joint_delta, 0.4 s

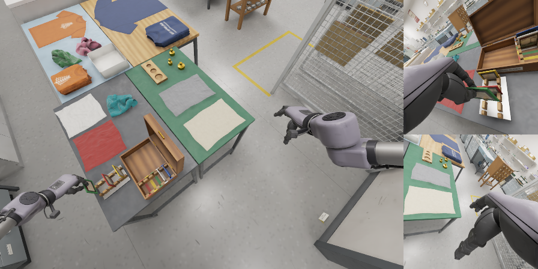R joints -40 128 129 19 -32 113, 482 -321 1237, 0 0 -100, 100 0 0, 96, tips 15 -12 123, 26 105 124, 5 106 125, -16 106 122, -40 102 103. L joints -36 71 90 117 -20 -57, 326 558 988, 7 -7 -100, -94 33 -9, 0, tips 14 -39 124, 21 -51 125, 5 -45 62, -12 -43 56, -28 -40 51. Torso joints 681. Base. Camera 220 -2 1772, 41 -1 -91, -3 -100 0

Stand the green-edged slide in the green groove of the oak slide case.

R500500500501499499500 L459471617174553804500t504484494i499516492m500501501r500500500l500500500
